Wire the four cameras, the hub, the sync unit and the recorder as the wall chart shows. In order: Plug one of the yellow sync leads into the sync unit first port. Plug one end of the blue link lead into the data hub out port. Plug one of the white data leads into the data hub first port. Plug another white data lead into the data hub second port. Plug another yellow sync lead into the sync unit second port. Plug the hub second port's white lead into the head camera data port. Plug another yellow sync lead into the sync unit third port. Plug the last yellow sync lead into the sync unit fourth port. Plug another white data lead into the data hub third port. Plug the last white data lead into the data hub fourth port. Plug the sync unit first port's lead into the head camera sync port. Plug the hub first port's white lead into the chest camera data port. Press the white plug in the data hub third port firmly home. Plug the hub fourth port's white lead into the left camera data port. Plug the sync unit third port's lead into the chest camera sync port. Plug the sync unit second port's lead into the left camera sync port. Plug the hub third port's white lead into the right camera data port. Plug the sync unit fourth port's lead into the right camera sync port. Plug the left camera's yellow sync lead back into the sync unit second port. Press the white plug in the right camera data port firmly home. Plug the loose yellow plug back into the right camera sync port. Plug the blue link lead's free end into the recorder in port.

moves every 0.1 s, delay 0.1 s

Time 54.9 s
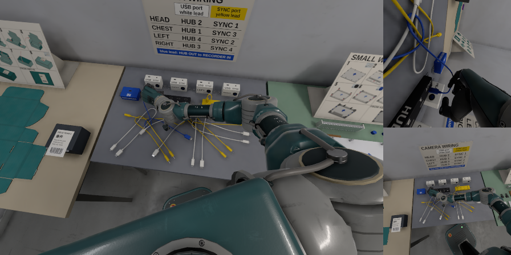C566 R454666373505549587401495509014t517528607i517570609m506544574r490541565l478539560e548608310 E482565

R490489476488504501500i500496499e498492508
R489493475486505501500i501496499e494492508
R487495475484506502500
R487497475482506502500i500498500
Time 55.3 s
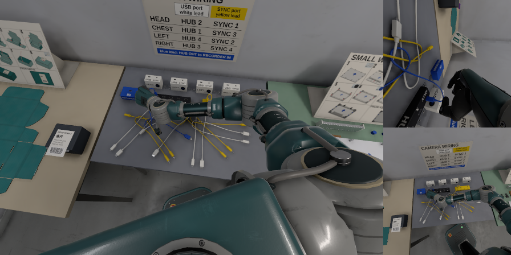C566 R450663362510566574402495517012t517529607i518566608m506544574r490540566l478539560e547605313 E482565

R486497474481506503500
R487499475482506503500
R487501475482506504500
R487503475482506505500
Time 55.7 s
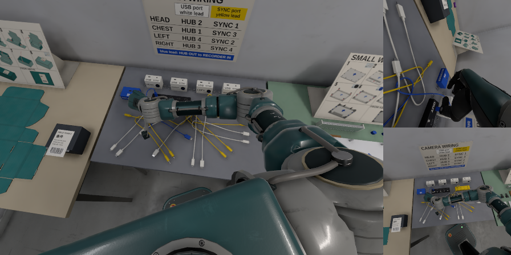C566 R445663353512581557403497526011t517529607i517566608m506544574r490540566l478539560e544605314 E482565

R487504474482506505500
R488504475482506505500
R487504475482506505500
R487505475483506506500
